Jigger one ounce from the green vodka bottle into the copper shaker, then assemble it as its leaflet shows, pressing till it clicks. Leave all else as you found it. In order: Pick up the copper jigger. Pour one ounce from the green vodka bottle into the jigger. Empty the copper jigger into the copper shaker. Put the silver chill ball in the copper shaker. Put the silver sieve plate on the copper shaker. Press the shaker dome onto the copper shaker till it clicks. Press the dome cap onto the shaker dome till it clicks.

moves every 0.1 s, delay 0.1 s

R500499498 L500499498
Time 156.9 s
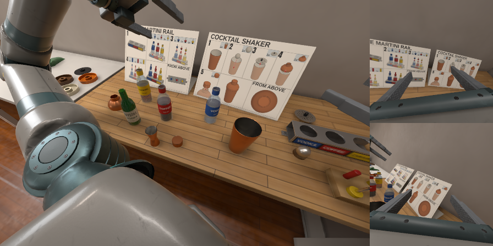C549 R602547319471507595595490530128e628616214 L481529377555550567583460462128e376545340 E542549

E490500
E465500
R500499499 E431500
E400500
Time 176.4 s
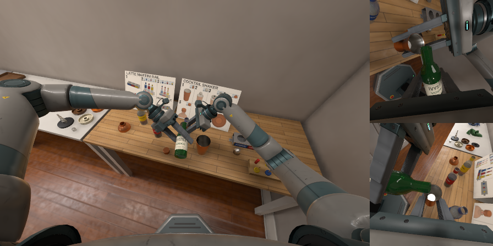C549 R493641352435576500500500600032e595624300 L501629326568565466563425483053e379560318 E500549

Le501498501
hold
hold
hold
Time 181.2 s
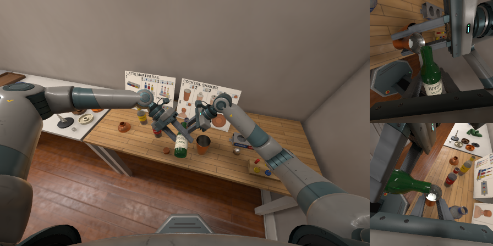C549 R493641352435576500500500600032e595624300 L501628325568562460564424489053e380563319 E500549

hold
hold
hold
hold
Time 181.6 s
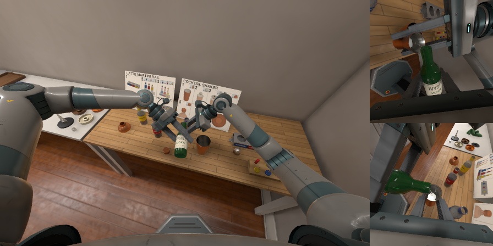C549 R493641352435576500500500600032e595624300 L500628325568562460564424489053e380563318 E500549

hold
L500498498
L500498498499500500500
L500497498
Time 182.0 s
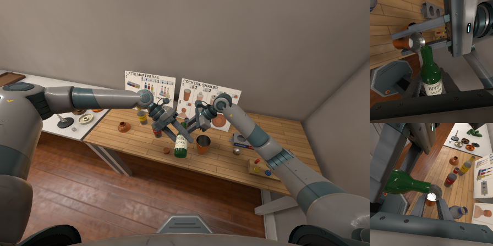C549 R493641352435576500500500600032e595624300 L500628325568562460564424489053e380563318 E500549

L500497499498500501500
hold
hold
hold
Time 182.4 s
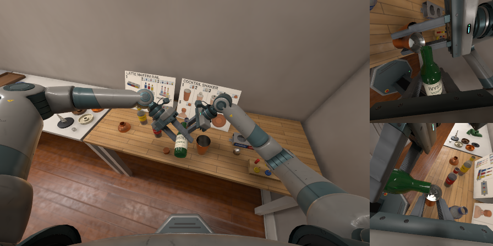C549 R493641352435576500500500600032e595624300 L500627325567562459564424491053e380563319 E500549

hold
hold
hold
hold
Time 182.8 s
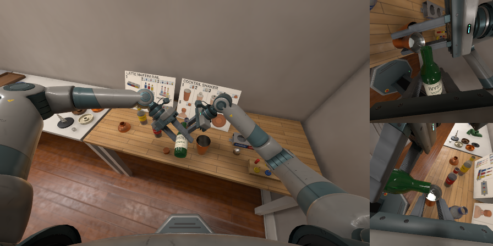C549 R493641352435576500500500600032e595624300 L500627325567562459564424491053e380563319 E500549

hold
hold
hold
L500501499503500499500
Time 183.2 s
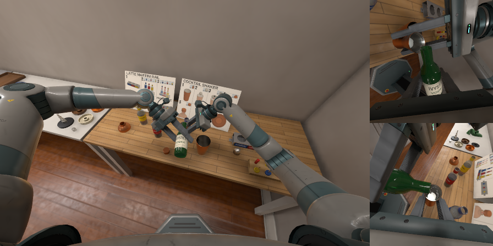C549 R493641352435576500500500600032e595624300 L500627325567562459564424491053e380563319 E500549

L500503499506500499500
L500506500510500499500
L500507501512500499500
L500509503515500499500
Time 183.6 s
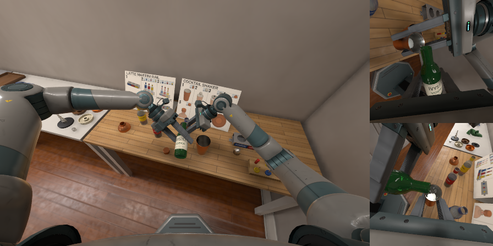C549 R493641352435576500500500600032e595624300 L500629325568564464564424485053e379563318 E500549

L500509503515500499500
L500506502511500499500
hold
hold
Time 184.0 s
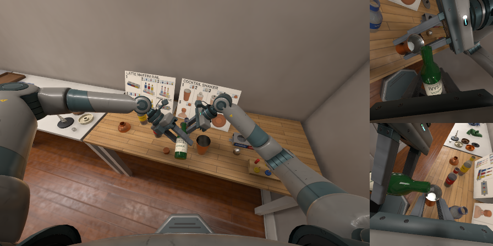C549 R493641352435576500500500600032e595624300 L500632326568568474563427473053e378561317 E500549

hold
hold
hold
hold
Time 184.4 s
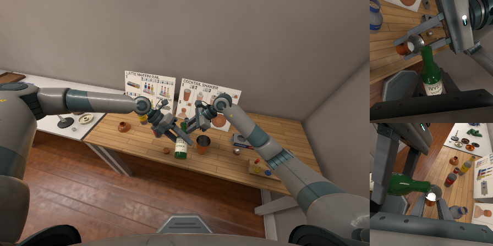C549 R493641352435576500500500600032e595624300 L500632326569568475563427473053e377561317 E500549

hold
hold
L500496498497500500500
L500494497493500501500
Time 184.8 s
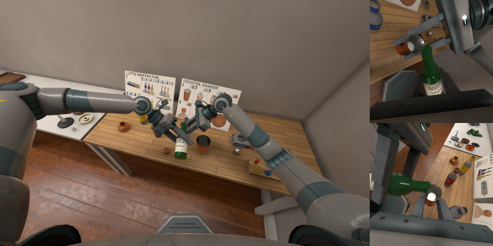C549 R493641352435576500500500600032e595624300 L500632326569568474563427473053e377561317 E500549

L500492496490500501500e504501503
L500491496489500501500e506501504
L501491496490500501500e505504503
L501491497490500501500e506507503
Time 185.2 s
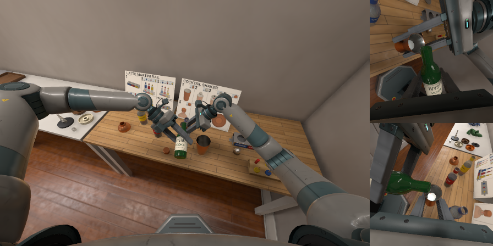C549 R493641352435576500500500600032e595623300 L500630325568565467563425481053e378561317 E500549

L500493497492500501500e504505502
hold
L500496498497500500500
L500497498498500500500
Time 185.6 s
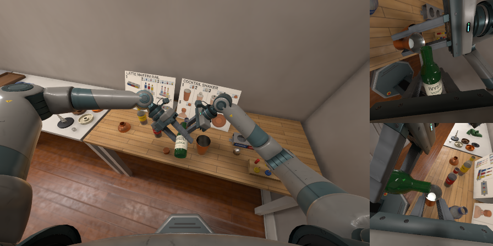C549 R493641352435576500500500600032e595624300 L500628325568563462564424488053e380563318 E500549

L500497498498500500500
L500497498498500500500
L500497498498500501500
L500498499498500501500
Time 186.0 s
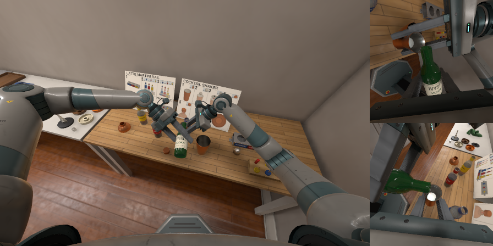C549 R493641352435576500500500600032e595624300 L500628325568562460564424489053e380563318 E500549

L500500499501500500500
L500502500505500499500
L500505500509500499500
L500507501512500499500
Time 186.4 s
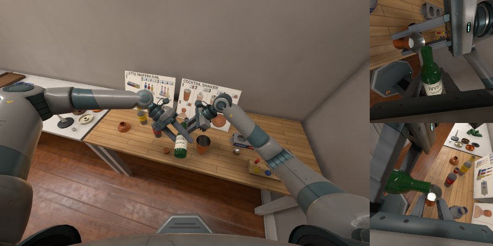C549 R493641352435576500500500600032e595624300 L500628325568563462564424488053e380563318 E500549

L500509502515500499500e496494498
L501509503515500499500e497492499
L501505502511500499500
hold
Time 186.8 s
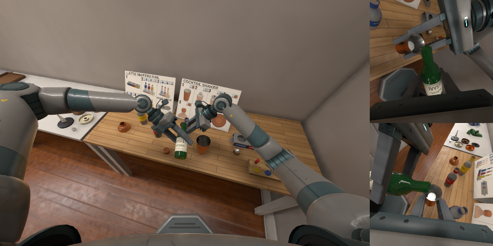C549 R493641352435576500500500600032e595624300 L501632326568568473563427474053e378561317 E500549

hold
L500499499
hold
hold
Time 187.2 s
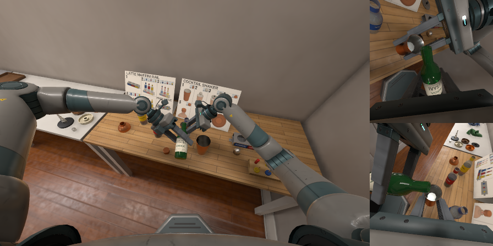C549 R493641352435576500500500600032e595624300 L501632327569568474563427473053e378560317 E500549

hold
L500500497505500500500
R502499499 L499501496511500499500
R511502499501505500500 L498502496517499499500
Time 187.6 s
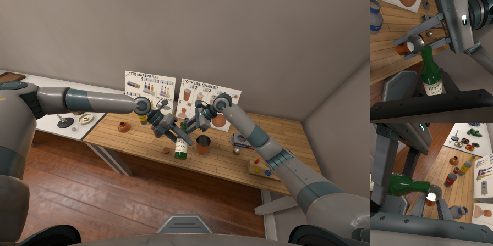C549 R493641352435576500500500600032e595624300 L500633326569569476563428471053e377560317 E500549

R523506500501510500500 L496503497520499499500e494480497
R536510500500516500500e516505484 L490505501521497500500e492480495
R544512500500519501500e532511465 L483508507521496500500e483498488
R549514501500522501500e535510459 L472513517520493502500e471521476
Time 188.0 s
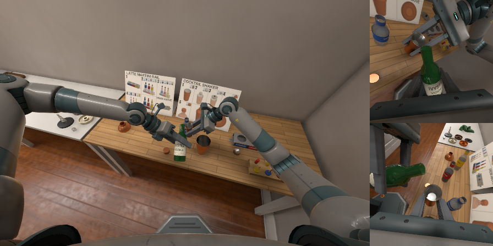C549 R501643353435576508512500599032e600625295 L498634327569572495563436456053e375554316 E500549

R551515500501523501500e536508456 L461517526519491503500
R548514500500522500500e530507460 L451521533519488505500
R544513500500520499500 L446522536519487505500
R536510501500516499500 L445523538519486506500
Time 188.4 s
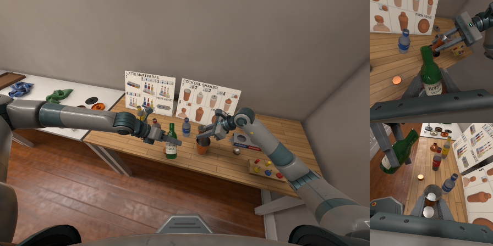C549 R518648353439575525538500593032e613628281 L485641336565573519571450450053e364562306 E500549

R527507501500511500500 L445522539518486506500
R516504500500507500500 L445522539518485506500
L443522539518485506500
L443522538519486505500
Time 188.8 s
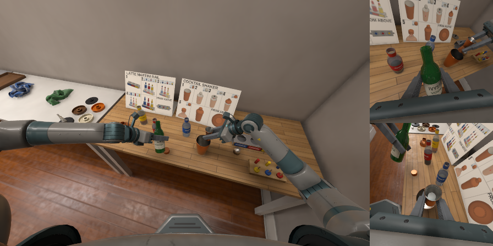C549 R527651354443575533550500587032e618629273 L466649349555570545582466453053e354572293 E500549

L443521537519486505500
L443521537519486506500
L443520537518486506500
L444520536518486506500
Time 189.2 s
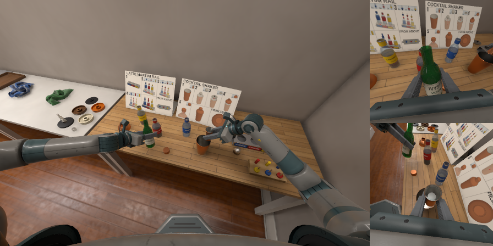C549 R527651354443576533550500586032e619629272 L446657363541561567590481462053e349583281 E500549

L443520536518486506500
L444520535518486506500
L447519533518486505500
L458520525514489504500
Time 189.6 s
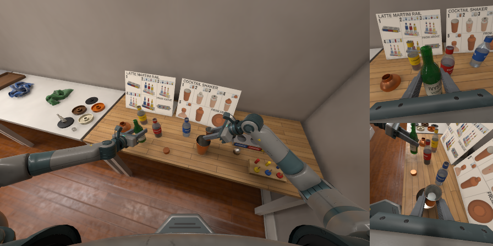C549 R527651354443576533550500587032e619629272 L427664375525547584596494474053e349593272 E500549

L471522517510492503500
L484523509
L494522504
L499515500501499501500
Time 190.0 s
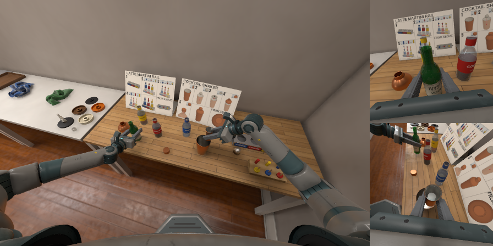C549 R527651354443576533550500587032e619629272 L417672381517538591598499482053e353603268 E500549

hold
hold
hold
hold
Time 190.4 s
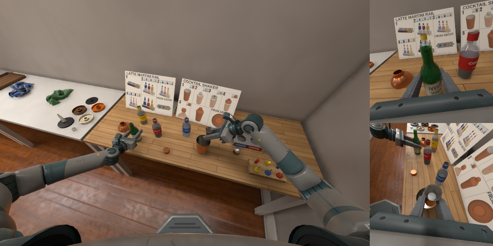C549 R527651354443576533550500587032e618629273 L416674382516537591599500483053e354606268 E500549

L500499499500500500500
hold
hold
hold
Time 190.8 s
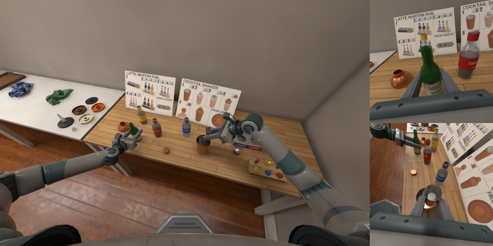C549 R527651354443576533550500587032e618629272 L416674382516537591599500483053e354606268 E500549

L500498499
hold
hold
hold
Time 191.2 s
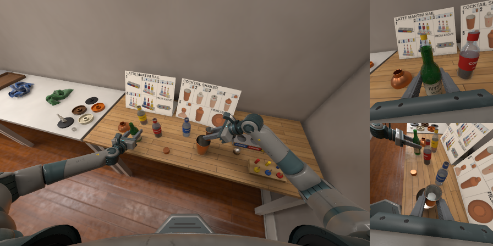C549 R527651354443576533550500587032e618629272 L416674382516537591599500483053e354606268 E500549

hold
hold
hold
hold
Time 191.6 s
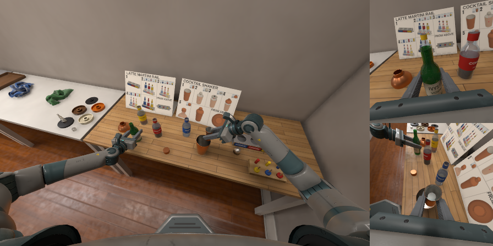C549 R527651354443576533550500587032e619629272 L416674382516537591599500483053e354606268 E500549

R504501494498500493500 L501498499500500500531
R507502490496500484500 L501498497
R513502489492500472500 L499492489
R518502491490500463500 L497485479
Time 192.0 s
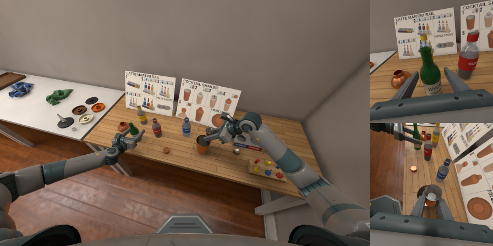C549 R528652352452582531550497587032e618628275 L416674382516537591599500483084e354606268 E500549

R520504493488500457500e470463575 L494474467
R521506493488500455500e468452578 L492467461
R519504494489500458500e467449572 L485467466498499500500
R517502495490500463500e465453561 L478472476496498500500
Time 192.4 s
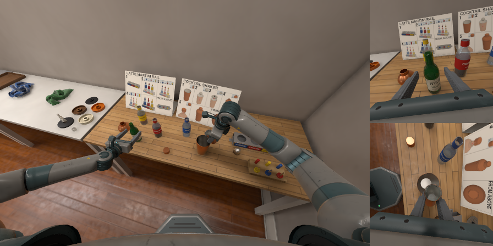C549 R535654350497598519545485588032e610618297 L414665371515538591599500483084e348600262 E500549

R514501496490500467500e465447557 L472477486494498500500
R511502497491500468500e461438556 L465483495492497500500
R510502498491500468500e453433554 L460487502491496500500
R509500497490500466500e438434550 L454491507489495500500
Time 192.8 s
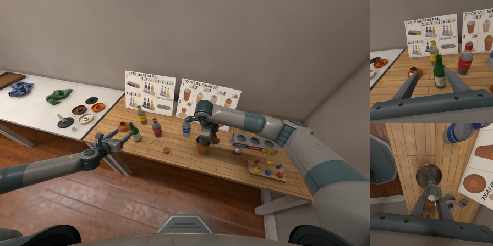C549 R539656349537593508537477590032e598600318 L404658366513545589599499487084e341588257 E500549

R508498497489501463500e419438544 L450493512486494500500
R506493498489501460500e402443535 L450494516484493500500
R503487499489500459500e392453522 L455495520482492500500
R501481501490500461500e388464509 L463498523481492500500
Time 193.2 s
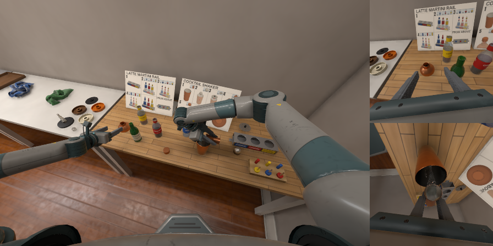C549 R541655348574567497526475593032e572578333 L387656371506559581600497494084e338577256 E500549

R499481501492500467500e400479498 L472501526480492500500
R497484501494500474500e419488490 L481504528480491500500
R498490500496500485500e450498491 L494509531480491501500
L506513534480491501500
